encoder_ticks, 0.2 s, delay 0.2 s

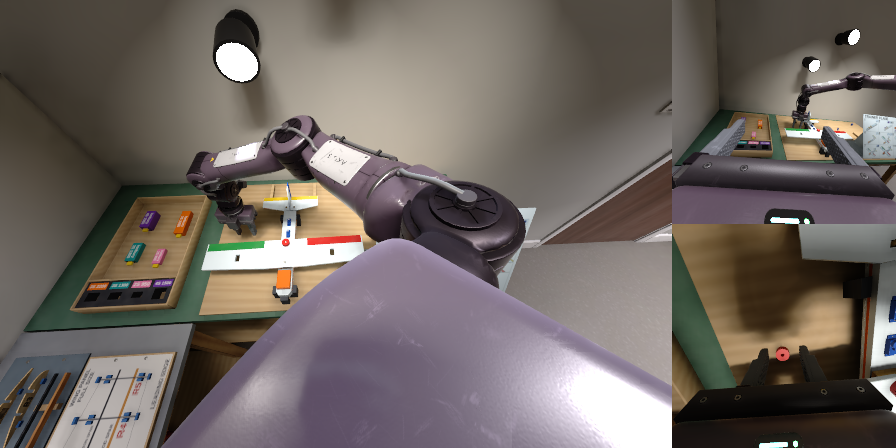R joints 79 19 -111 45 -66 10 -4, 605 -214 70, -1 1 -100, -83 -56 1, 43. L joints -33 67 45 93 -60 61 -136, 449 399 402, 48 -88 -7, -87 -48 11, 110. Torso joints 828. Base. Head -53 55. Camera 100 -55 728, 34 -46 -82, -80 -60 0
2952,2262,785,2564,1302,2162,2007,43,1671,2805,2556,3109,1368,2738,499,110,828,0,0,2048,1442,2672

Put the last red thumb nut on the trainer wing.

2937,2254,779,2599,1332,2134,1988,43,1673,2805,2554,3110,1369,2738,500,110,828,0,0,2048,1442,2672
